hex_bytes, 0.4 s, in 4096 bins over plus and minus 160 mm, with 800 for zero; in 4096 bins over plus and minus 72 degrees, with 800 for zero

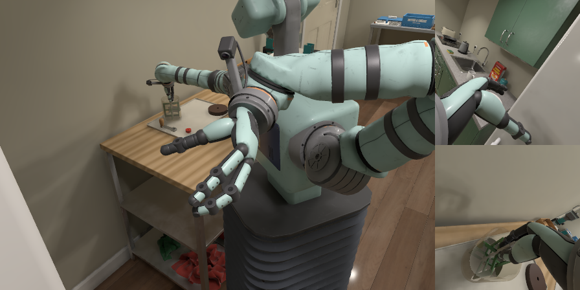R -258 670 1514, 0 100 0, 11 0 99, 2, tips 13 33 105, 20 49 106, 6 45 105. L -46 215 291, -88 27 -39, -42 -5 91, 81, tips 13 10 103, 18 -89 104, 3 -89 105. Base. Camera 779, -2 53 85, 100 4 0

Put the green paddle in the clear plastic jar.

7FA7FA870800800800FFF8008008008008008008008008007FF7FC7FC800800800000800800800800800800800800800800800800
